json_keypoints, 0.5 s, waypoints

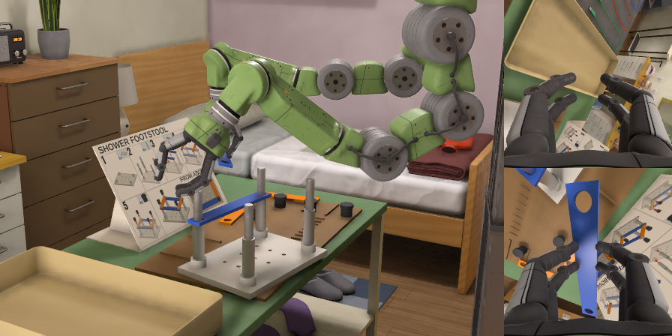R 635 -129 223, 0 0 -100, 92 38 0, 23, tips 19 -21 145, 18 19 144, -18 19 145, -18 -23 147. L 564 428 318, 58 28 -77, 73 25 64, 35, tips 18 26 147, 18 -26 147, -18 -26 146, -18 25 146. Base. Camera 74 1671 741, 24 -93 -29, -97 -26 1
{"right": {"points": [634.9, -129.0, 342.9, 615.0, -137.2, 222.9, 655.1, -120.6, 223.0], "thumb": [18.6, -20.6, 145.5], "index": [18.4, 18.8, 144.2], "middle": [-18.4, 19.2, 145.1], "ring": [-18.4, -22.7, 147.0]}, "left": {"points": [495.1, 394.4, 409.6, 584.6, 434.8, 335.3, 544.3, 421.3, 300.0], "thumb": [18.2, 25.6, 146.8], "index": [18.4, -25.6, 146.8], "middle": [-18.4, -25.8, 146.4], "ring": [-18.4, 24.9, 146.5]}, "base": [0.0, 0.0, 0.000]}

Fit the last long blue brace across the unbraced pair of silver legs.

{"right": {"points": [616.3, -88.3, 370.7, 606.0, -98.1, 250.7, 626.4, -78.1, 250.7], "thumb": [18.6, 11.2, 127.9], "index": [18.4, -15.7, 127.9], "middle": [-18.4, -19.5, 124.5], "ring": [-18.4, 26.3, 110.0]}, "left": {"points": [494.9, 394.6, 409.7, 584.4, 435.0, 335.4, 544.2, 421.4, 300.1], "thumb": [18.1, 26.0, 146.7], "index": [18.4, -25.9, 146.4], "middle": [-18.4, -25.7, 147.0], "ring": [-18.4, 25.2, 146.5]}, "base": [0.0, -0.2, 0.000]}
